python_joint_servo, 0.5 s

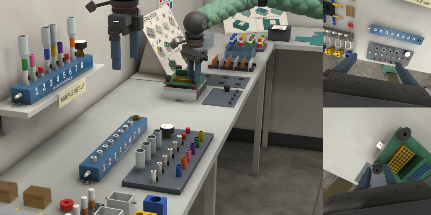R joints 94 42 -98 116 -90 83 -154, 681 -112 94, 0 0 -100, 74 -67 0, 35. L joints -21 121 21 101 118 -82 21, 693 556 329, 0 0 -100, 0 -100 0, 110. Torso joints 640. Base. Camera 195 1803 678, 29 -90 -34, -95 -31 0
right.servo_j([1.641, 0.738, -1.714, 2.023, -1.571, 1.457, -2.694])
right.gripper.move(0.035)
left.servo_j([-0.361, 2.114, 0.364, 1.771, 2.056, -1.424, 0.362])
left.gripper.move(0.110)
torso.move(0.640)
base.move(0.000, 0.000, 0.000)

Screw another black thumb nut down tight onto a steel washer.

right.servo_j([1.629, 0.739, -1.703, 2.022, -1.576, 1.464, -1.975])
right.gripper.move(0.016)
left.servo_j([-0.362, 2.113, 0.364, 1.772, 2.055, -1.422, 0.363])
torso.move(0.642)
